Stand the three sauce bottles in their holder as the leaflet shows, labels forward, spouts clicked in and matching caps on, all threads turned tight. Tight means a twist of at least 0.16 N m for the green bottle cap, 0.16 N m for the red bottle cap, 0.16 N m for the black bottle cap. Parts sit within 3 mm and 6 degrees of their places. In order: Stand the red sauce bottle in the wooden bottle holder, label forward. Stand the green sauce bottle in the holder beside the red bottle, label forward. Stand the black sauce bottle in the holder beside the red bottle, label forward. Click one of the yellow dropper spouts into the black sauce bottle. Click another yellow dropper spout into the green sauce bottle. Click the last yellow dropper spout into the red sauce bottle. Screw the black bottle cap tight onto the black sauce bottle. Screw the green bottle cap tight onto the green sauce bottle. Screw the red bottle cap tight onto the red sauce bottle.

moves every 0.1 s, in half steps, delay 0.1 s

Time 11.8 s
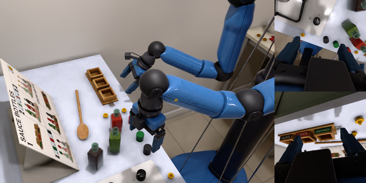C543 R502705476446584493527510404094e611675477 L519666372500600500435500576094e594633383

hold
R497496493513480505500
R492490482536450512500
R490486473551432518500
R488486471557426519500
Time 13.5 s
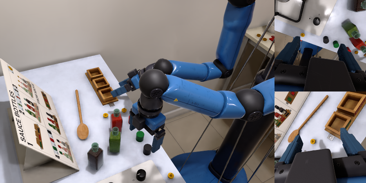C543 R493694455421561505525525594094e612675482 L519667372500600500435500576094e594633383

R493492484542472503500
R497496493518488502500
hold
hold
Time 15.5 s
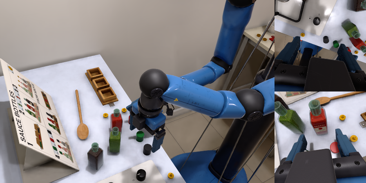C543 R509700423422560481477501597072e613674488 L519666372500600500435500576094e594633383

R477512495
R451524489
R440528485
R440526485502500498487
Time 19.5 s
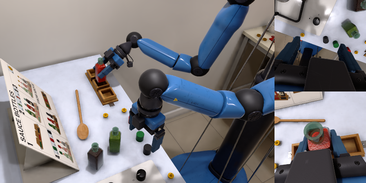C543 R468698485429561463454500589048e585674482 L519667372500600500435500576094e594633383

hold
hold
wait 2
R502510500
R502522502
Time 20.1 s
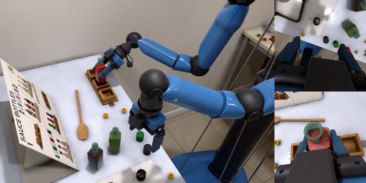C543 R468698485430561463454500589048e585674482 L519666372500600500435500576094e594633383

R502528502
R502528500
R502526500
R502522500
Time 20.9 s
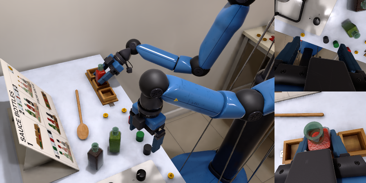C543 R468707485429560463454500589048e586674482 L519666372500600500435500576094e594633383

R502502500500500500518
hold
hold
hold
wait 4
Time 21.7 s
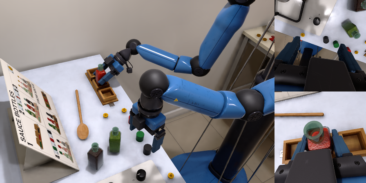C543 R469707485429560463454500589062e586674482 L519667372500600500435500576094e594633383

hold
hold
R515476507
R526454512500498500500
R511440505502492502500
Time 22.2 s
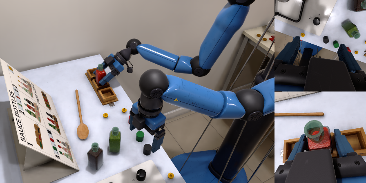C543 R470705486429560463454500589066e587674482 L519667372500600500435500576094e594633383

R488432489502482502500
R472428469502474502500
R468434452502468502500
R480448432500464502500
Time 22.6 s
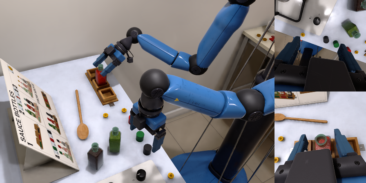C543 R468689482434560454441498581066e578672485 L519666372500600500435500576094e594633383

R499464420498464502506
R522482413498466500500
R537494410498468498500
R544506412498468498500
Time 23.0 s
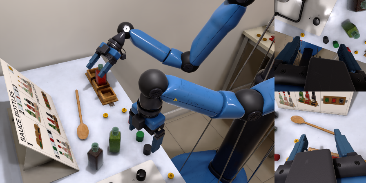C543 R468683467447559439424498565066e574671484 L519667372500600500435500576094e594633383

R548516414498468498500
R549524417498470498500
R549528417500470498500
R547528418500468500500
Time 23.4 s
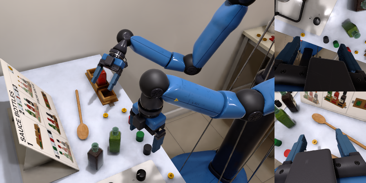C543 R478686447464560428411500545072e576672480 L519666372500600500435500576094e594633383

R547530420500466500500
R545534420500466500500
R542534421500464500500
R535532426498466500500
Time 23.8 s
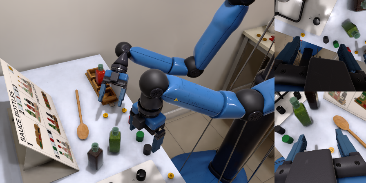C543 R490694427485560421402500518072e576672476 L519666372500600500435500576094e594633383

R528532428498470500500
R519526441498478502500
R512518457500488502500
R505508479500496500500
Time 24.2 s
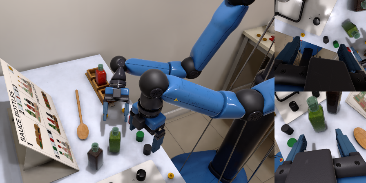C543 R495700414501559419400500499072e573671473 L519666372500600500435500576094e594633383

hold
hold
R500500502500500500500
R500500500
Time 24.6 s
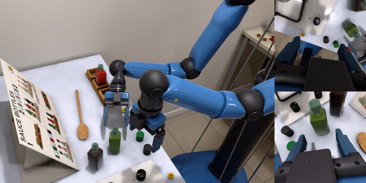C543 R495701411502559419400500497072e573671472 L519666372500600500435500576094e594633383

R501500496
R502510474
R503520451500502500500
R501522439
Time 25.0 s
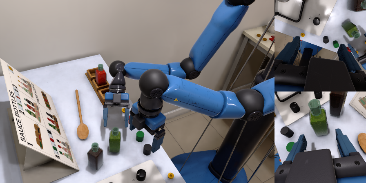C543 R495703409502559419400500497072e572671472 L519666372500600500435500576094e594633383

R501522439500502500487
R502520445
R502518455
R502510474
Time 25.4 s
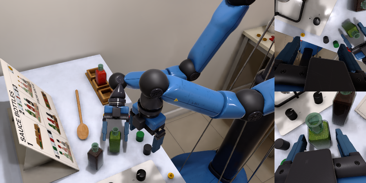C543 R496708395502559419400500498072e571670468 L519666372500600500435500576094e594633383

hold
hold
R500498502500500500460
R500500500500500500460
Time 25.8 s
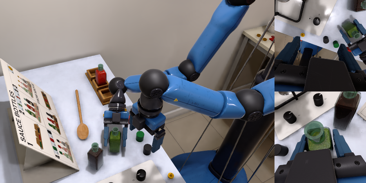C543 R496709392501559419400500498052e570669466 L519666372500600500435500576094e594633383

R500500500500500500460
R500500500500500500490
R500500500500500500490
R500500500500500500490
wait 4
R500468502500504500500
R496440507500510500500
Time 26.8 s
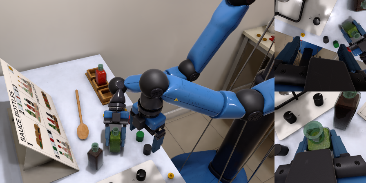C543 R496709392502559419400500498048e570669466 L519666372500600500435500576094e594633383

R489434522500526502500
R487442538500542500500
R485452548500552500500
R482462551498554502500
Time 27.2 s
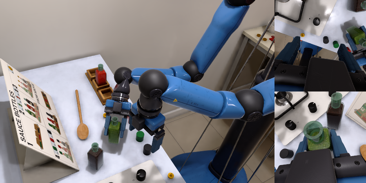C543 R494697397486560421402500518048e577672469 L519667372500600500435500576094e594633383

R480470553498554502500
R480474555500556500500
R481480555500556500500
R483482556500556502500
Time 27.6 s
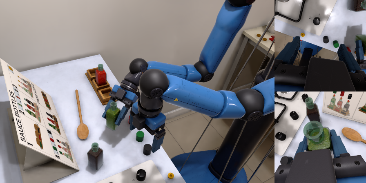C543 R489690409455559433417500556048e589675473 L519666372500600500435500576094e594633383

R483484560500556502500
R484486562500556500500
R484490562500556500500
R484492562502556500500
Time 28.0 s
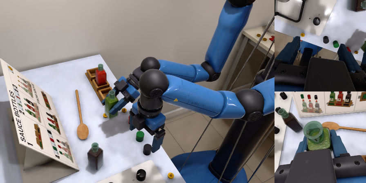C543 R485686424429559462453500588048e598675476 L519666372500600500435500576094e594633383

R486494564502556500500
R488496563500556500500
R488496563500556500500
R489498565500556500500
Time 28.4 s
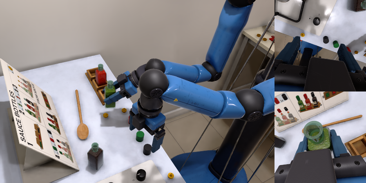C543 R482685436420559490488500599048e598675476 L519666372500600500435500576094e594633383

R492502564502556500500
R492504562502558498500
R494508562500558498500
R494510562500556500500
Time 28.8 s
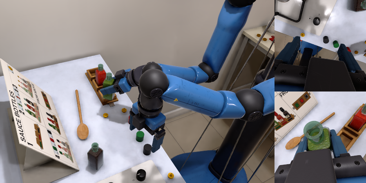C543 R480686452424559529536500593048e590675472 L519666372500600500435500576094e594633383

R497514561500556500500
R501518560500556498500
R502524556500556498500
R503530552502554498500
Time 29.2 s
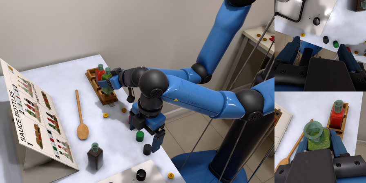C543 R479689464440559554567501574048e584673468 L519666372500600500435500576094e594633383

R503536542502542498500
R502536529500528500500
R503522513498516500500
hold
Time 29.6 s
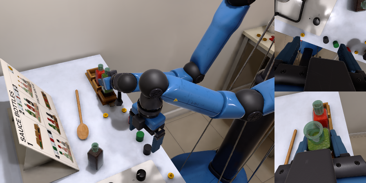C543 R480697473461558571587500548048e575671465 L519667372500600500435500576094e594633383

R504498501500500500500
hold
R502500500
R500510498
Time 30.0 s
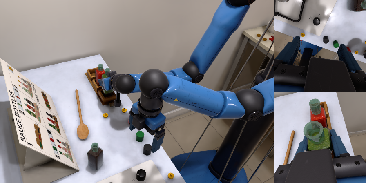C543 R480698474462559572589500546048e574671465 L519666372500600500435500576094e594633383

R500522500
R500526500
R502526500
R502526498
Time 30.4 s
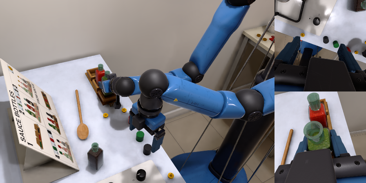C543 R480703474462559572589500546048e575671465 L519667372500600500435500576094e594633383

R502522498
R502512500
hold
hold
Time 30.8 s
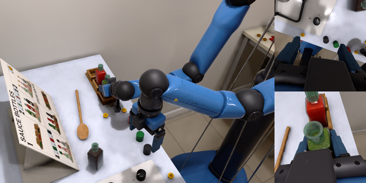C543 R480707474462559572589500546048e575671465 L519666372500600500435500576094e594633383

R500502500500500498518
hold
hold
hold
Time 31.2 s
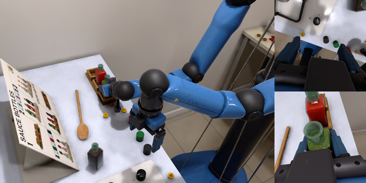C543 R480707474462559572589500546048e574671465 L519666372500600500435500576094e594633383

hold
hold
hold
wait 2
R511474480500498500500
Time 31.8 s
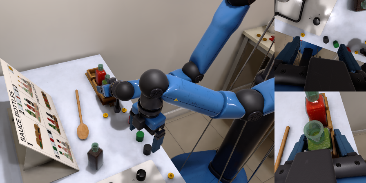C543 R480707474463559572589499546066e574671465 L519666372500600500435500576094e594633383

R522448458498494500500
R529438443495484497500
R533440434493470494500
R530446429491462494500
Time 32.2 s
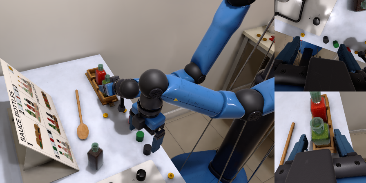C543 R484698466459561568585500552066e577671464 L519667372500600500435500576094e594633383

R526454428492458492500
R518464428492454490500
R510472426492450490500
R503480425492448488500
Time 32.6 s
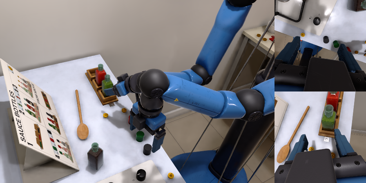C543 R490688450444567548565499576066e584673465 L519666372500600500435500576094e594633383

R499484424494446488506
R494490425494444488500
R492496426497442487500
R488500426497442487500
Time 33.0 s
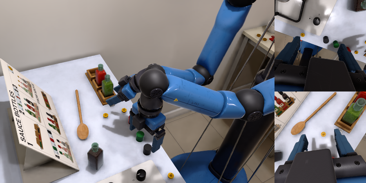C543 R490685433436575520529499596066e585673465 L519666372500600500435500576094e594633383

R490504426499442485500
R492504426499440485500
R494504427501438486500
R496506427503438486500
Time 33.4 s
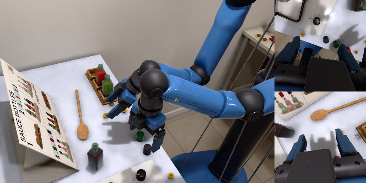C543 R487685417442581491484499599072e580672463 L519666372500600500435500576094e594633383

R496510427505438487500
R494514427505438487500
R490518426507438489500
R486524427508438492500
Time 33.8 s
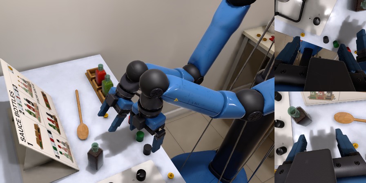C543 R486687400460587471440500580072e571668458 L519666372500600500435500576094e594633383

R483530431508442494500
R484534445505458497500
R486532460502476498500
R494518480500490498500
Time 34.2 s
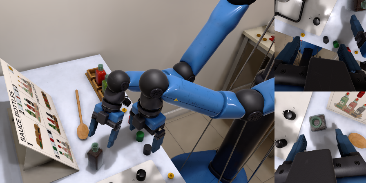C543 R482694385479590463413500549072e560661450 L519667372500600500435500576094e594633383

R499504496
hold
hold
R492524488500504502500
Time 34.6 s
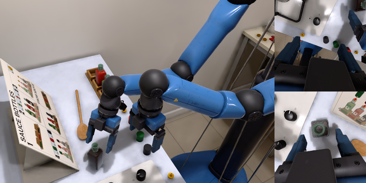C543 R482696383481591462411500545072e558659448 L519666372500600500435500576094e594633383

R483550474500508502487
R484554470
R486544472500504500500
R493524486
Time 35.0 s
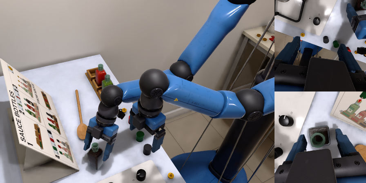C543 R479705379479591463413500548070e556658446 L519666372500600500435500576094e594633383

R498506498
hold
R502498500500500500460
R502498500500500500460
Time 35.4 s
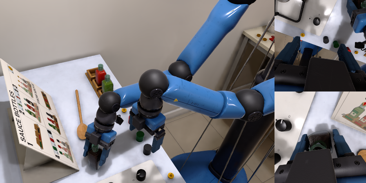C543 R478708377479591463413500550059e555656445 L519666372500600500435500576094e594633383

R500500500500500500460
R500500500500500500490
R500500500500500500490
R500500500500500500490
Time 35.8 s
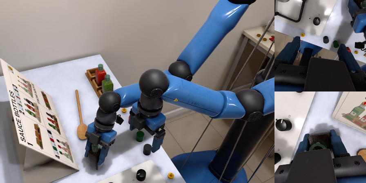C543 R478708377479591463413500549048e555656445 L519666372500600500435500576094e594633383

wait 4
R500472502
R498446508500504500500
R488436534500516502500
R483442566500528502500
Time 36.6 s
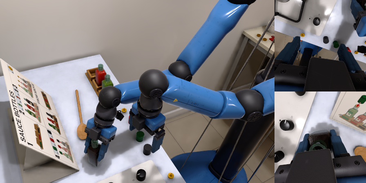C543 R477701378478591464415500552048e555656445 L519667372500600500435500576094e594633383

R476450587500536500500
R472460596500542500500
R468466599500544500500
R465472601500544500500
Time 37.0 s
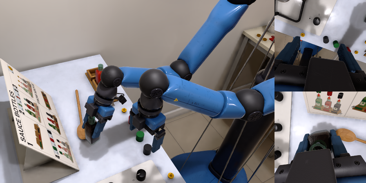C543 R472691398468591472433500574048e557660451 L519666372500600500435500576094e594633383

R463476600500544500500
R465480601500546500500
R463482602500546500500
R463484602502544500500
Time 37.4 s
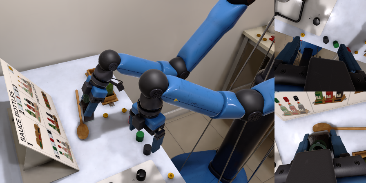C543 R463687422461591485465500594048e556661459 L519667372500600500435500576094e594633383

R464486605502544500500
R467488603500544502500
R469490604500542502500
R473492605500542500500
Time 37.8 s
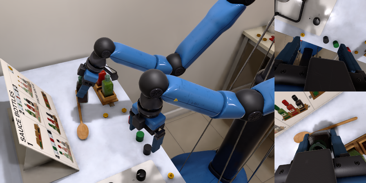C543 R456685443457590497494500600048e553661463 L519666372500600500435500576094e594633383

R478492608500542500500
R480492608502542500500
R486494608502542500500
R492498609500544500500
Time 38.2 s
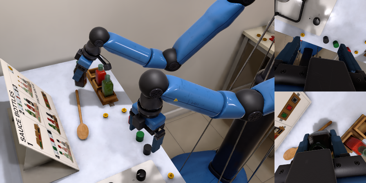C543 R451684466459591511526500597048e549659469 L519666372500600500435500576094e594633383

R499500606500546500500
R506504602500548500500
R519510599500550502500
R531520591500552500500
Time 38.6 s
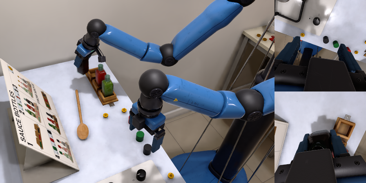C543 R451685490466591524558500581048e547658476 L519667372500600500435500576094e594633383

R542530577500554500500
R547536564502552500500
R540538542502538500500
R528536521500522500500
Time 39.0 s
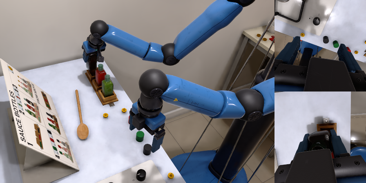C543 R460693506477590536585500553048e550660480 L519666372500600500435500576094e594633383

R515522507500512500500
hold
hold
hold
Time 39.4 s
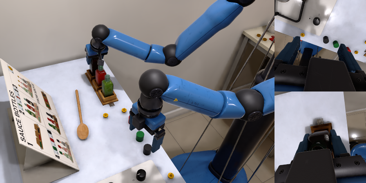C543 R462697508480590538589500546048e552661480 L519667372500600500435500576094e594633383

hold
hold
R502496500
hold
R502496500
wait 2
R500510498
R500522498
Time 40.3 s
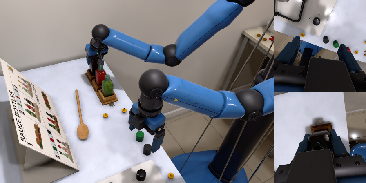C543 R462697508480590538589500546048e552661480 L519666372500600500435500576094e594633383

R502528498
R502526500
R502524498
R500520498
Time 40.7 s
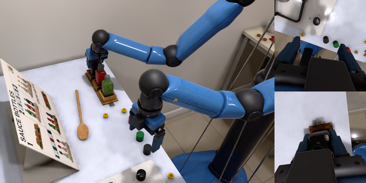C543 R462704508480591538589500546048e553662480 L519667372500600500435500576094e594633383

R502510498
R502502500
hold
hold
R502500500500500500518
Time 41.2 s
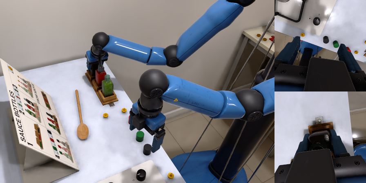C543 R462706508480591538589500546048e553662480 L519666372500600500435500576094e594633383

hold
hold
hold
hold
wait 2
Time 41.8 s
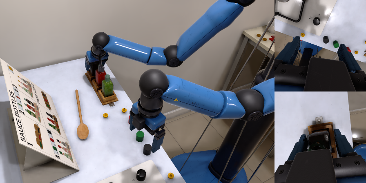C543 R462706508480591538589500546066e553662480 L519666372500600500435500576094e594633383

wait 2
R504470493
R508440481500496500500
R514422472503484503500
R520420464509472504500
